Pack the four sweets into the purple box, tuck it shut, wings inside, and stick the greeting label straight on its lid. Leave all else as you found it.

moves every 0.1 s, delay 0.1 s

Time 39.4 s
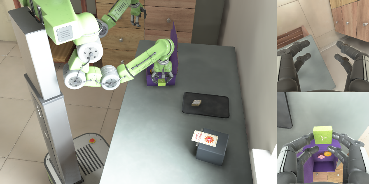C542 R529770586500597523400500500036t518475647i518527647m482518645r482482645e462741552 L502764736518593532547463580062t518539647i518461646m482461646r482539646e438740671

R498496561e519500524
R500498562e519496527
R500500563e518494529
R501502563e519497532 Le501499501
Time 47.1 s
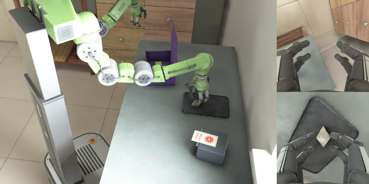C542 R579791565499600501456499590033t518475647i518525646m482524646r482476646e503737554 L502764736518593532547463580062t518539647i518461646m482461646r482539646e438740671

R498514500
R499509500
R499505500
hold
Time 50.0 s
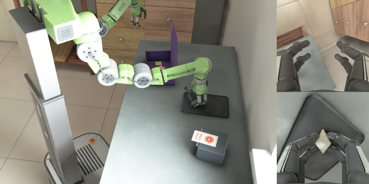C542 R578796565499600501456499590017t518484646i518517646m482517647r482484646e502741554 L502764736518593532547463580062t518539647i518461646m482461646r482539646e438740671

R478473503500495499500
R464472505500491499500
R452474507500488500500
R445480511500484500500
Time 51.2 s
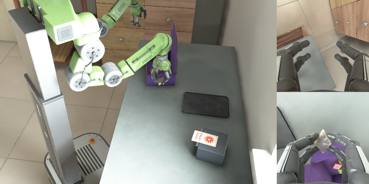C542 R529775590501600500407501537017t518484646i518517646m482517647r482484646e464739557 L502764736518593532547463580062t518539647i518461646m482461646r482539646e438740671

R508497556501483501500
R513509550501483500500e524498530
R513522541501483500500e519505525 Le501499501
R510534527501487500500
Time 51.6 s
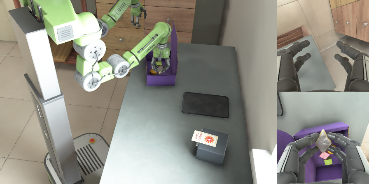C542 R531775613499600499401499512017t518484646i518517646m482517647r482484646e473736569 L502764736518593532547463580062t518539647i518461646m482461646r482539646e438740671

R506541515502492499500
R502540506
R500534501
R500523499
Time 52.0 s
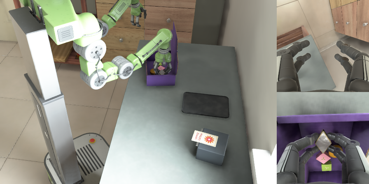C542 R534793622499600500400499499017t518484646i518517646m482517647r482484646e476746573 L502764736518593532547463580062t518539647i518461646m482461646r482539646e438740671

R500512499
R500504499
hold
hold
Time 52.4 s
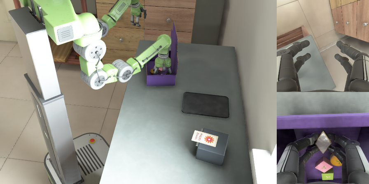C542 R534798622500600500400500499017t518484646i518517646m482517646r482484646e476748573 L502764736518593532547463580062t518539647i518461646m482461646r482539646e438740671

hold
R499500499
hold
R499500498t500503499m500492497r500506498
hold
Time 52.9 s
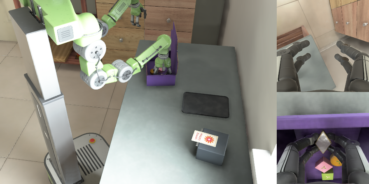C542 R534798622500600500400500499017t518484646i518517646m482517646r482484646e475748573 L502764736518593532547463580062t518539647i518461646m482461646r482539646e438740671

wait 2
Rt500502500i500497499m500496499r500503499
Rt500501500i500500501m500500501r500501500
Rt500499500i500501500m500501500r500499500
Rt500498500i500502500m500502500r500498500
Rt500497500i500502500m500502500r500498500
Rt500497500i500503500m500503500r500497500
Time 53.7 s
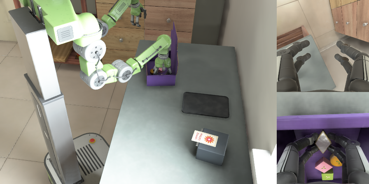C542 R534798622500600500400500499020t518483647i518518646m482518647r482482647e475748573 L502764736518593532547463580062t518539647i518461646m482461646r482539646e438740671

Rt500497500i500503500m500503500r500496500
Rt500497500m500503500
Rm500503500r500497500
hold
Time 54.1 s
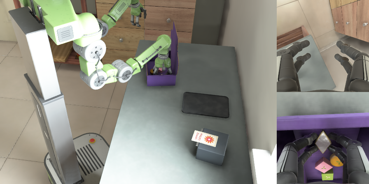C542 R534798622500600500400500499026t518479646i518521646m482521646r482479646e475748573 L502764736518593532547463580062t518539647i518461646m482461646r482539646e438740671

hold
Rm500500499
Rm500499500
Ri500501500
hold
R500496499t500500499 Lt500494500i500506500m500506500r500494500
R500489499r500500501 Lt500489500i500511500m500511500r500489500
R499478499t500501500i500499500 Lt500488500i500512500m500512500r500488500
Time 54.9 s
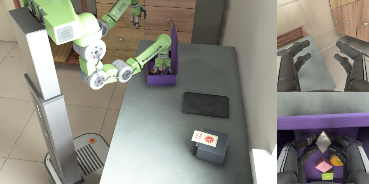C542 R534796622500600500400500499027t518479646i518522646m482522646r482478647e476747573 L502764736518593532547463580053t518534647i518465647m482465647r482535647e438740671

R499466499t500500501 Lt500488500i500512500m500512500r500488500
R494458499500498500500i500499500 Lt500496499i500505499m500505499r500495499
R486457499500497501500i500500501r500500499 Lt500489497i500516496m500516496r500484496
R474463498501494501500i500501500e487475494 Lt500498500i500503500m500503500r500497500e501500501
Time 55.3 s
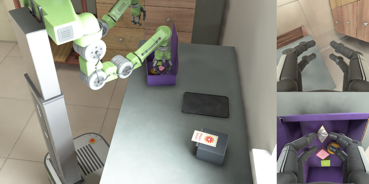C542 R532779621500600501400500496027t518479647i518521646m482522646r482478647e475739573 L502764736518593532547463580030t518523646i518477645m482477645r482523645e438740671

R461474497502491502500 Lt500494499i500507499m500507499r500493499
R454485496503490502500e474497486 Lt500503501i500497502m500497502r500503502
R454493497503489502500e475507486 Lt500502501i500497501m500497501r500503501
R462497498502491502500e481508489 Le501497500
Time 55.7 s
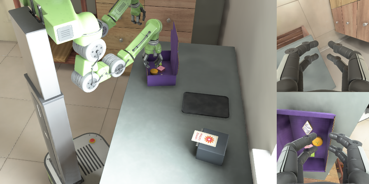C542 R516772620498600504401499484027t518479647i518522646m482522646r482478646e466735568 L502764736518593532547463580023t518520646i518481646m482481646r482519646e438741671

R473499498502494502500
R484500499501496501500
R493500499500498501500
hold
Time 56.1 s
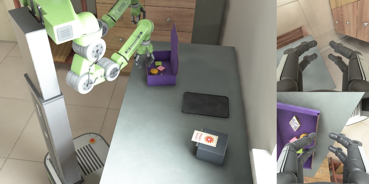C542 R506771620496600507403498476027t518479647i518522646m482522646r482478646e460738564 L502764736518593532547463580028t518522647i518478646m482478646r482522646e438740671

hold
hold
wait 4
R499498499 L500497498
R499493499e501494501 L500492498e501491500
